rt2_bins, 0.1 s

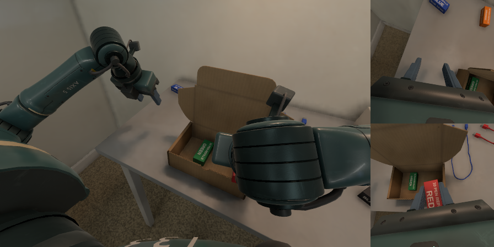R 355 31 141, 66 9 -74, 17 -98 3, 33. L 452 345 126, 49 5 -87, 12 -99 1, 54. Base. Camera 105 39 412, 67 34 -66, 46 -89 0

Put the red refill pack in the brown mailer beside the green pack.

0 128 128 128 128 128 128 187 128 128 128 128 128 128 130 135 132 130
